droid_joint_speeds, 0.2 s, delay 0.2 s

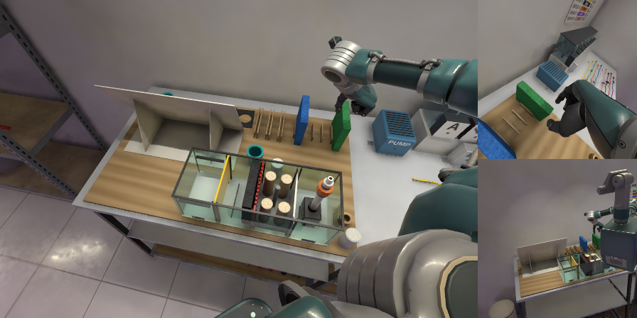R joints 100 81 -118 91 56 -88 134, 437 -588 208, 17 -6 -98, -42 -91 -1, 23, tips 15 20 124, 15 73 126, 6 43 74, -10 40 66, -21 39 60. Torso joints 778. Base. Head -28 54. Camera 116 -40 709, 51 -27 -81, -47 -88 0

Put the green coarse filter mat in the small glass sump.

[-0.24, -0.23, 0.00, -0.45, 0.24, 0.08, 0.22, 0.76, 0.000, 0.000, 0.000, 0.000, 0.000, 0.000, 0.000, 0.000, 0.000, 0.000, 0.000, 0.000, 0.000, 0.000, 0.000, 0.000, 0.000, 0.000, 0.00, 0.00, 0.00]
